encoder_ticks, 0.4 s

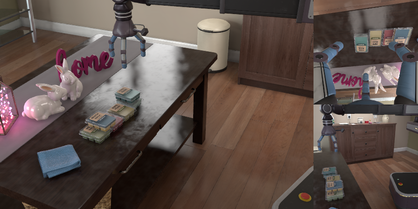R joints -26 211 231 0 -90 -46, 839 393 230, 0 0 -100, 30 96 0, 119, tips 0 -67 147, 59 34 147, -58 34 147. Torso joints 546. Camera -219 1232 822, 63 -58 -51, -69 -72 -3
1747,211,231,2050,1022,1521,119,0,-67,147,59,34,147,-58,34,147,546

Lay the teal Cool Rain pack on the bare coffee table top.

1765,228,247,2049,1022,1517,119,0,-67,147,58,34,146,-58,34,146,546
